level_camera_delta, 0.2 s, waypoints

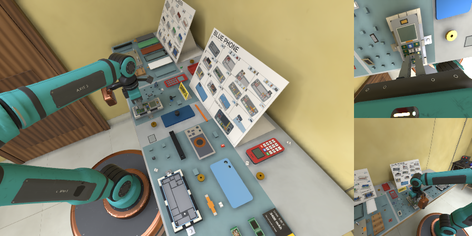R -268 593 576, 0 100 0, 37 0 -93, 12. Camera 646, -12 77 62, 99 15 0

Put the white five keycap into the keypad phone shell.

R500502499500500500497
